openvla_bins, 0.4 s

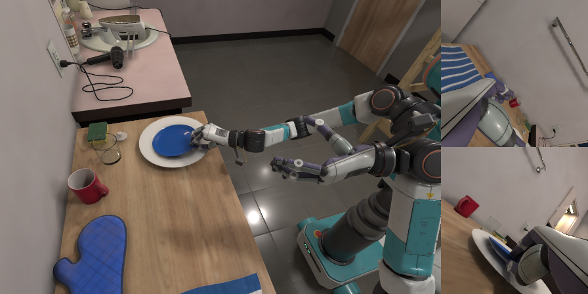R -95 -7 856, -74 35 58, -65 -60 -47, 0, tips 17 43 120, 20 59 122, 5 58 122, -12 58 119, -27 57 107. L 144 -11 451, -74 -51 44, 65 -71 27, 93, tips 15 10 122, 21 -103 119, 4 -105 123, -13 -106 119, -28 -101 98. Camera 672, 6 -67 -74

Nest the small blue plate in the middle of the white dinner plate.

128 124 124 128 128 128 14 128 124 128 127 131 129 128 131 128 128 131 128 129 131 128 128 128 128 128 128 128 255 128 128 128 128 128 128 128 128 128 128 128 128 128 128 128
